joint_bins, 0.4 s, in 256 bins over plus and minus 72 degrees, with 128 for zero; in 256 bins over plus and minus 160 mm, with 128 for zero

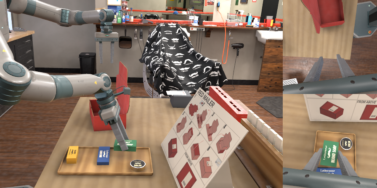R joints 31 54 -55 103 36 -70 62, 592 -397 68, 37 -10 -93, -26 -96 0, 55. L joints 68 45 -70 101 75 -96 -37, 607 270 257, 0 0 -100, -100 0 0, 50. Torso joints 864. Base. Camera 397 -1377 594, 24 92 -31, 97 -24 3

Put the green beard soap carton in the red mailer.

135 119 126 143 127 109 131 99 128 128 128 128 128 128 128 99 128 128 128 128
